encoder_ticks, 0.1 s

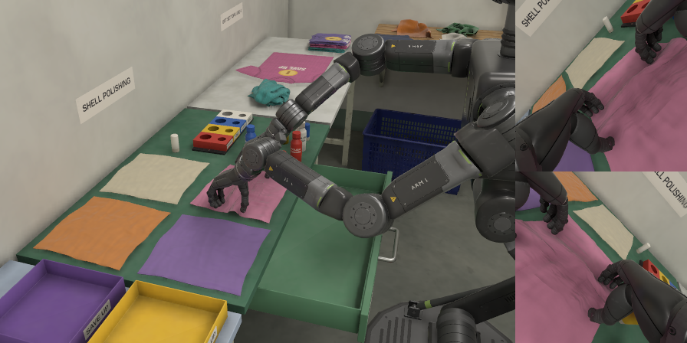R joints 90 13 -117 66 -120 42 -112, 637 -46 795, 1 0 -100, 99 15 1, 55, tips 15 10 124, 21 79 125, 4 82 125, -13 80 122, -28 84 109. L joints 49 11 -30 68 24 -67 8, 648 131 795, 1 0 -100, -97 26 -1, 57, tips 15 -10 124, 21 -82 126, 4 -82 125, -13 -81 122, -27 -80 109. Torso joints 269. Base. Camera 227 1194 1553, 27 -82 -50, -95 -30 -1
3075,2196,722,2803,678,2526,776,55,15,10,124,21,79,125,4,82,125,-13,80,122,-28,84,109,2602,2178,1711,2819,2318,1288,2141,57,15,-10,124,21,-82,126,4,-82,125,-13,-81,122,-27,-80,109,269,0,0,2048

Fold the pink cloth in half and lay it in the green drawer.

3072,2193,721,2796,678,2523,774,38,15,14,124,21,77,125,4,77,125,-13,77,122,-28,79,109,2602,2177,1711,2816,2317,1291,2140,21,17,-44,118,21,-67,124,4,-73,123,-13,-78,122,-27,-79,109,269,0,0,2048
